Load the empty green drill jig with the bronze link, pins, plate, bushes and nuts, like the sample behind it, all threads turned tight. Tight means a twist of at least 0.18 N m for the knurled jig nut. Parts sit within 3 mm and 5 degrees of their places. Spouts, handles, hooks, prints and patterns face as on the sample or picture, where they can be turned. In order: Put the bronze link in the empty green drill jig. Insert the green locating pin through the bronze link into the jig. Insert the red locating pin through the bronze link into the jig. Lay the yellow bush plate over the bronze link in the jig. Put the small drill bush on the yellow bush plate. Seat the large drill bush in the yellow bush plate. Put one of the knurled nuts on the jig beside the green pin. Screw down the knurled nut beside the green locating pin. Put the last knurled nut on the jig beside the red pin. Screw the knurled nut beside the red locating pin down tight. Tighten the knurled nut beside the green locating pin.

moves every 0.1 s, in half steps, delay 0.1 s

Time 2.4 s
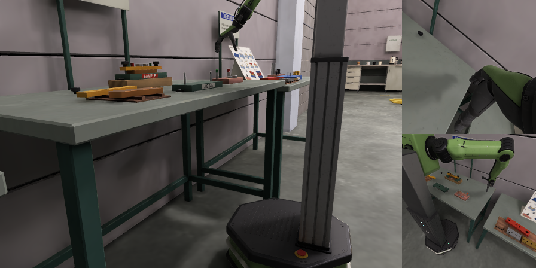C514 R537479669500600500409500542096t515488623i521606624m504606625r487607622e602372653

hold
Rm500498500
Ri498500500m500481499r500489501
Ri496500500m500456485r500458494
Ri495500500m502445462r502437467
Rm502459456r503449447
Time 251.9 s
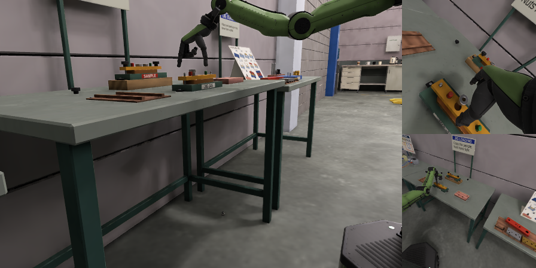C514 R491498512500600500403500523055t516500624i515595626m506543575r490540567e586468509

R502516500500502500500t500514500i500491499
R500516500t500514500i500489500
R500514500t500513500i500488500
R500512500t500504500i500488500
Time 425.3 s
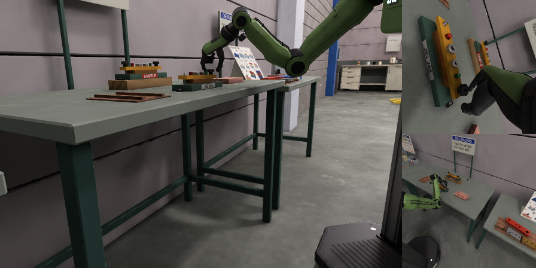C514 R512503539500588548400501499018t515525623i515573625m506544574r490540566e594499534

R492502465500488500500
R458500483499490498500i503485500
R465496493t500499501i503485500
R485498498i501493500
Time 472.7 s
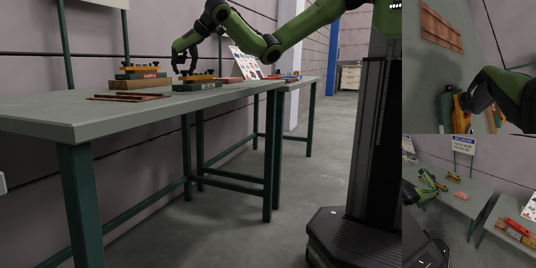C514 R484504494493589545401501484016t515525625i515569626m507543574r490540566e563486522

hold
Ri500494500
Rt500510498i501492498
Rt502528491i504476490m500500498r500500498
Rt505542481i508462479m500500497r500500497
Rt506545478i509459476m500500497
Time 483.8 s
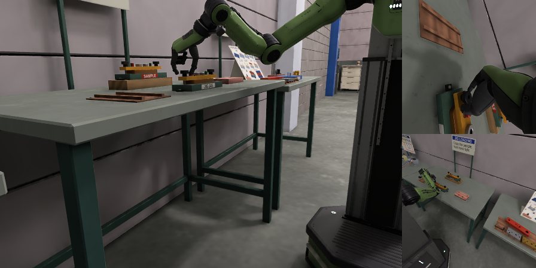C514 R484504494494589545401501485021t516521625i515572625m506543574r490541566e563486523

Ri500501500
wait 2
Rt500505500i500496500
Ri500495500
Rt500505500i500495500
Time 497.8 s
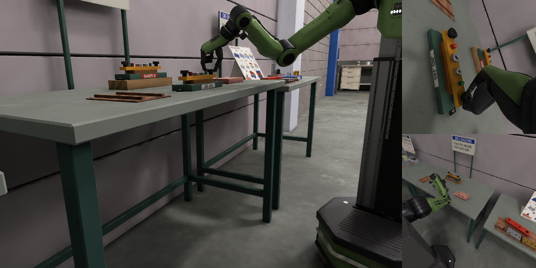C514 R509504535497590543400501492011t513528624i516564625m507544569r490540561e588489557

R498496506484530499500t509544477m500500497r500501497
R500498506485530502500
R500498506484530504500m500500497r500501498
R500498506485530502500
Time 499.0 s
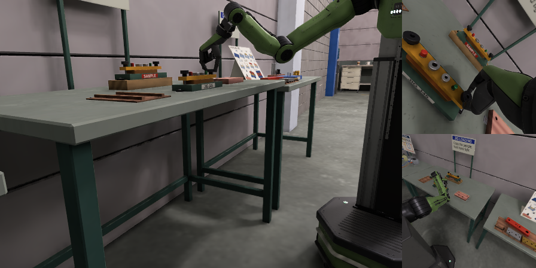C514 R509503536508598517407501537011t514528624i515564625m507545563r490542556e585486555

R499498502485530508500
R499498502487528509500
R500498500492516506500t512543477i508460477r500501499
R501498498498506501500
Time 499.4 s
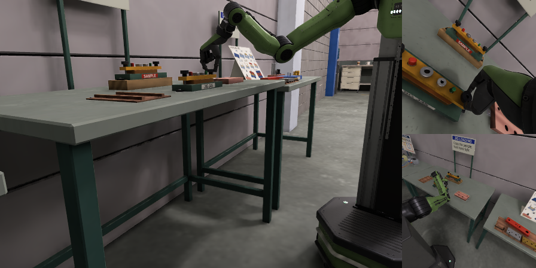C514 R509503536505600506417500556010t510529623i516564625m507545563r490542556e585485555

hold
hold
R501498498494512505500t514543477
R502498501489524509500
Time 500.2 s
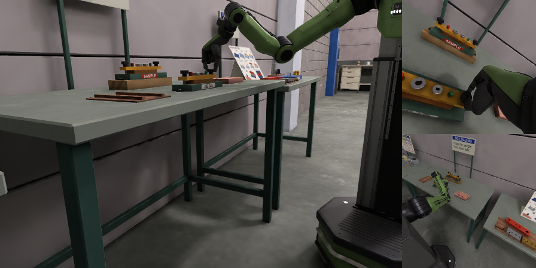C514 R509503536498600497430501571010t510529623i516564625m507545563r490543556e586486556

hold
R501500498494512507500
R502500499487524515500
R504500499486530521500t518543476i508460478
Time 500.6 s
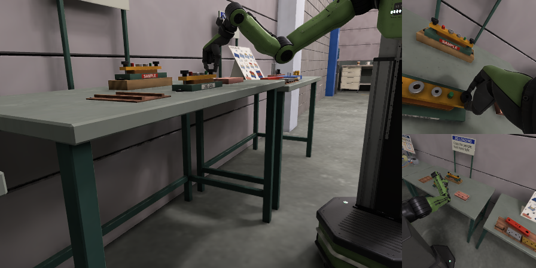C514 R509503536494600494434501575010t510529623i516564625m507545563r490543556e586486556

R504500499486528521500
R502500499490518514500
hold
Rt508540479i509460477
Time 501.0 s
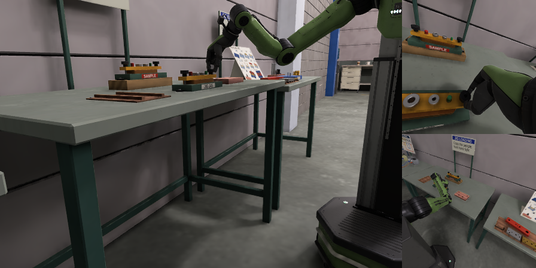C514 R511503536480597488449500586007t513532623i515563624m507545563r490543556e588488559

hold
R497504497500500500500
Rt513531483i509461477
Rt509517491
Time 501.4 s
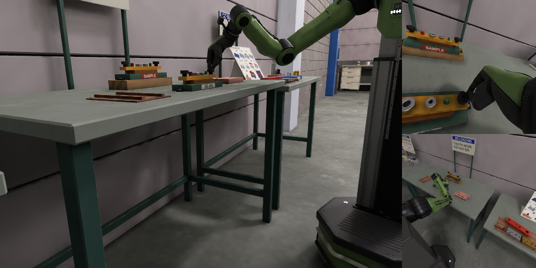C514 R510504538480597488450500587000t510554614i516556623m507545563r490543556e588488560

hold
Rt510517490i508464478
Rt510518489i508463477
hold
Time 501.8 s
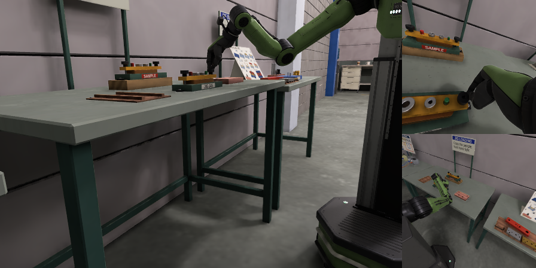C514 R510504538480597488450500587000t510555615i516556623m507545563r490543556e588488560

Rt509517489i508463477
Rt507508494i506471484m500499502r500499502
Rt505486504i502493498m500498504r500498506
Rt502468507i500514503m500497508r500499507
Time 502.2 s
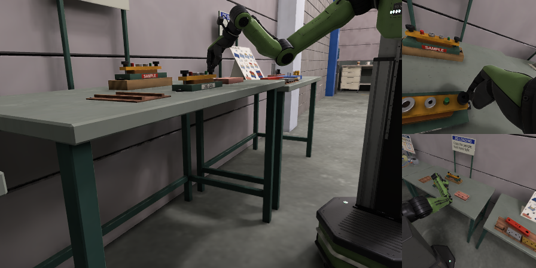C514 R510504538480597488450500587000t510554615i516556623m507545563r490543557e588488560

Rt502465508i500519504m500499509r500499505
Rt503462509i498521503r500499505
Rt505459509i499509500m499501504
Rt509460507i499501499r500499503
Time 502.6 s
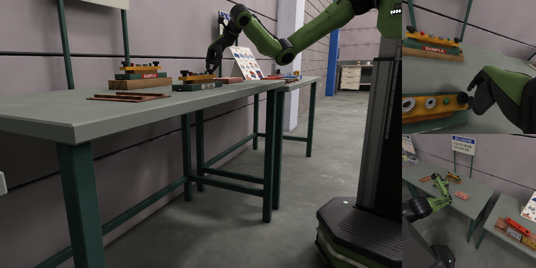C514 R511503537480597488450500587014t508531620i516576627m507543572r490541564e588488560

R498506499t506489502i500497499
R500500506t502506501m500500501
R501498504500500500500t499512500
R500498500t499510500
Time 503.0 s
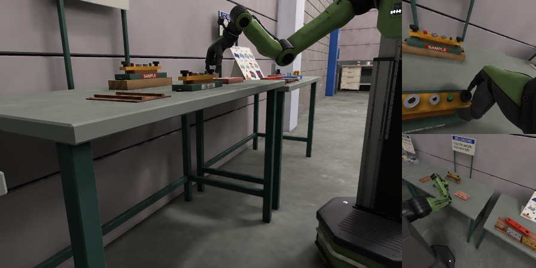C514 R510504536480597488449500586031t516513624i516574626m506543574r490540566e588488559

Ri499499499
hold
hold
R502500499
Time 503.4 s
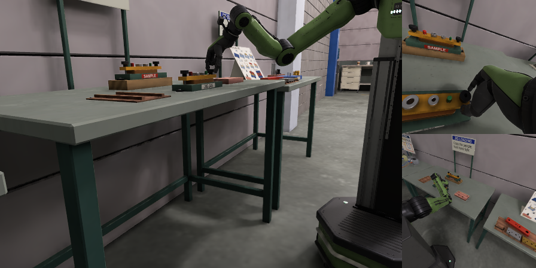C514 R510504536480597488450500586024t515520624i515573625m506543574r490540566e588488560

R501500496
hold
hold
R490494493507482490500
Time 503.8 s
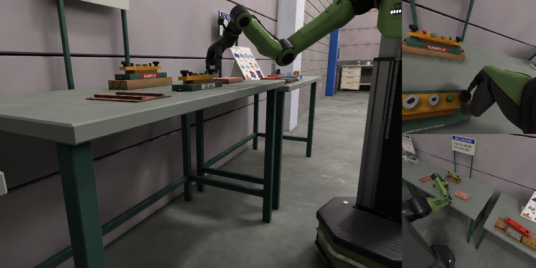C514 R510504536480597488450500586024t515520624i515573625m506543574r490540566e588488560

R480490490514464479500
R482492491519456477500
R490498493521452477500
R495500494525448478500
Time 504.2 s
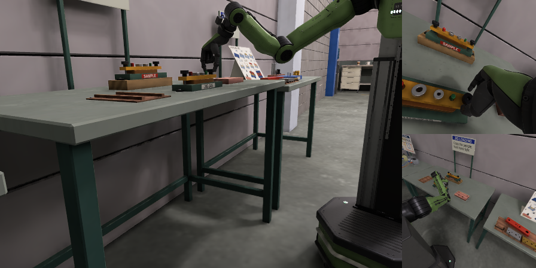C514 R508503535499600498426501567023t515520624i515573625m506543574r490540566e585485555

R497498495527444481500
R498500493529442486500
R498500493531440488500
R500502492532440491500
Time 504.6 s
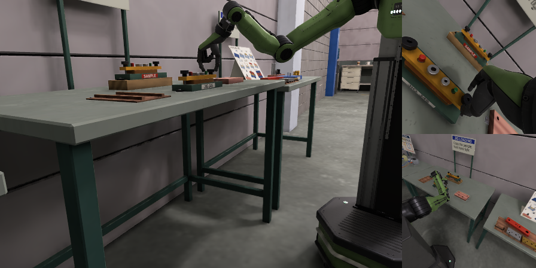C514 R508503535507598517406500535023t515520624i515573625m506543574r490540566e585485554

R502502492533442495500
R502502492532444499500
R502502492531450501500
R502500494518468501500
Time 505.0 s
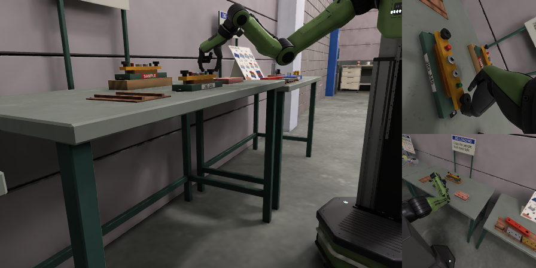C514 R508503534495590544401500488024t515520624i515573625m506543574r490540566e588489556

R501500498
hold
Rt500501500
hold
R500500500500500500500
Rt499502500
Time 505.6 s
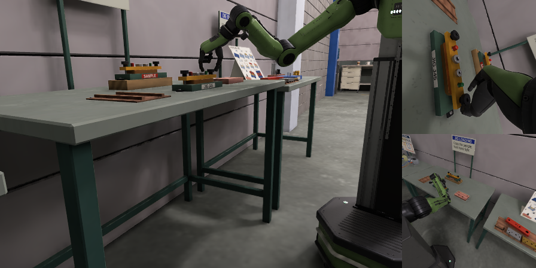C514 R507503534493588546401500484023t515520624i515573625m506543574r490540566e588489557

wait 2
R506502502
R509504505502500499500
R507504504t500501500
R502500501500500500500t501500500
hold
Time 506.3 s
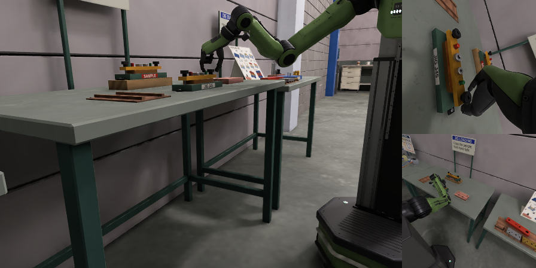C514 R509504535493588547401501484022t514521624i515573625m506543574r490540566e589490558

Rt500499500
R500500500
hold
hold
R501500502
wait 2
R500500500500500500500
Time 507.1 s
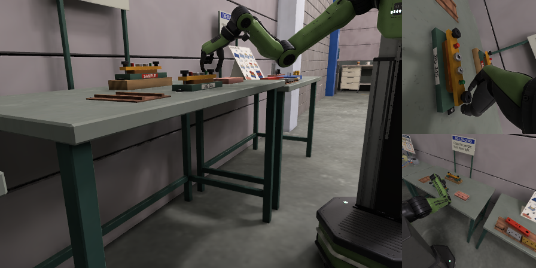C514 R509504535493588547401501484023t515521624i515573625m506543574r490540566e589490558

hold
R483500501500498500500
R455500503500496500500
R461500491500490500500
R495500461499484502500t501507499
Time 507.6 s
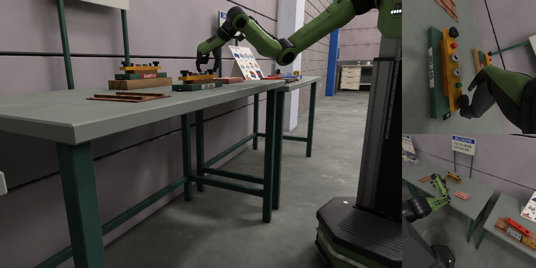C514 R503504535492588547402502481035t512508625i515573625m506543574r490540566e587488555

R533500458t503515499
R563498477499502502500t508519500
R566498515500516500500t506516499
R544500550501528498500t501502500
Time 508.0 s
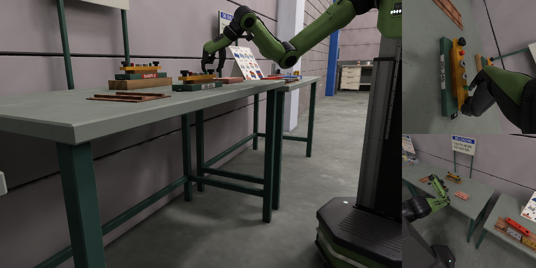C514 R512504530490588547402500478022t515523624i514576625m506543574r490540566e590491556

R502500557501526498500t499496500i500498500
R460504559503518497500i497490500
R439504536501502498500i499484499
R436500489500484500500i500494499
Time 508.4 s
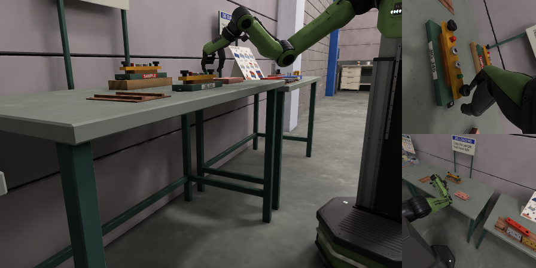C514 R509504540497588548400501492022t515521624i515574626m506543574r490540566e589489561

R463500449500474500500i500499500
R503500434500474500500i500502500
R539498447t507506500
R569500472498500501500t516510501
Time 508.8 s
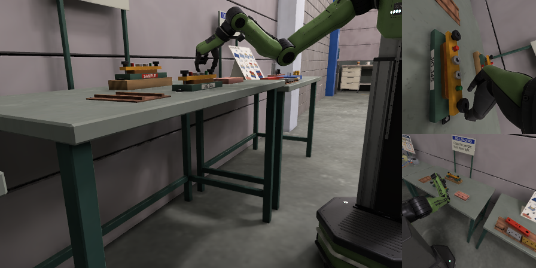C514 R504504533490588547403501476031t501512623i515572625m506543574r490540566e587488555

R566504509500516500500t516512500
R542500550500528500500t503503500
R501500561500528500500t498499500
R461504559i497492500
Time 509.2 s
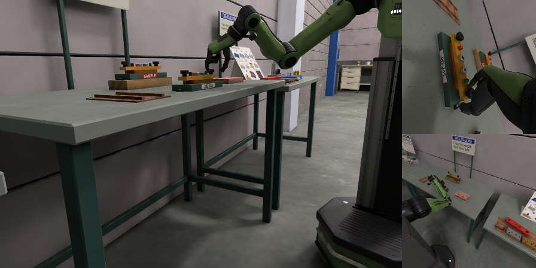C514 R514503534494588547401500489027t517522624i518584626m506543575r490540566e590491560

R440504538501502498500i497485499
R436500491500484500500i499494500
R460500451500474500500i500499500
R501500434500474500500i500502500
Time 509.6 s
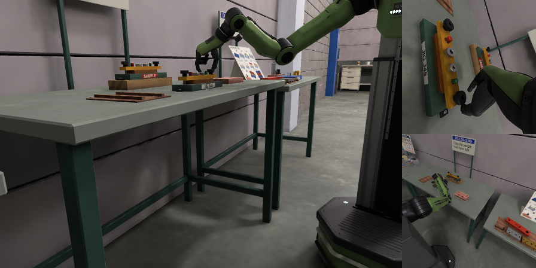C514 R503504538494588547401501485024t513518624i515571625m506543574r490540566e587487558

R539498445t507506500
R569498472498500501500t516510501
R566502509500516500500t515513500
R542500548500528500500t503503500
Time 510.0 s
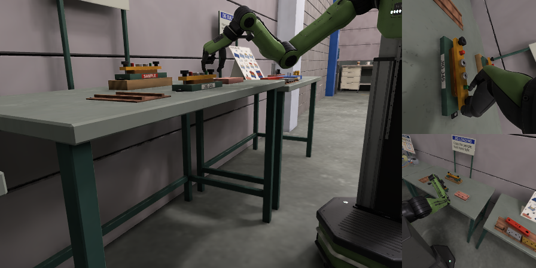C514 R512504530490588547402501478024t516520624i514576625m506543574r490540566e590491556

R505500547500522500500t498500500i500498500
R468504524502502499500t497498500i499492500
R459504511502494499500i498488499
Rt499499500i499492499
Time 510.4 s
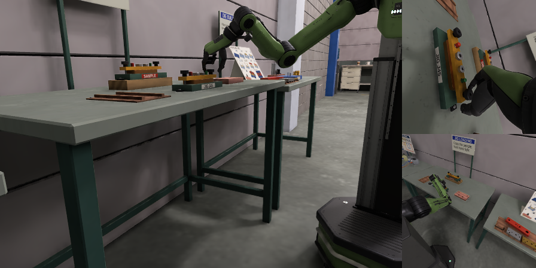C514 R510504535493588547401500485023t516521624i516575626m506543575r490540566e590490559

R495498494500498500500i498499500
Ri499502500
R501500496
Ri500501500
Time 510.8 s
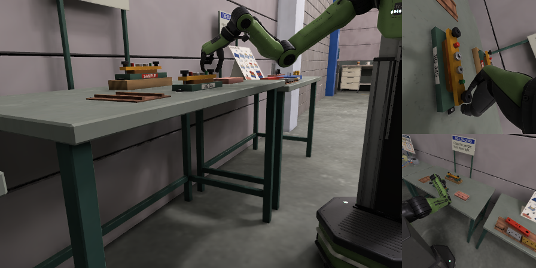C514 R509504535493588547401501484022t515521624i515572625m506543574r490540566e589490558

hold
hold
hold
R498498499500498500500
R497496497
